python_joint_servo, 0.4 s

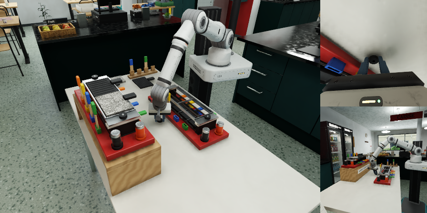R joints 54 61 81 -15 55 152, 354 -484 22, -33 9 -94, -27 -96 0, 29. Torso joints 611. Base. Camera 1233 -729 719, -80 22 -56, 27 96 0
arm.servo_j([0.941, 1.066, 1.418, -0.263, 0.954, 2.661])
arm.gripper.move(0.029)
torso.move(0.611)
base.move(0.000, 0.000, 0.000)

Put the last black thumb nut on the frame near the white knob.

arm.servo_j([0.942, 0.996, 1.447, -0.257, 0.993, 2.648])
arm.gripper.move(0.000)
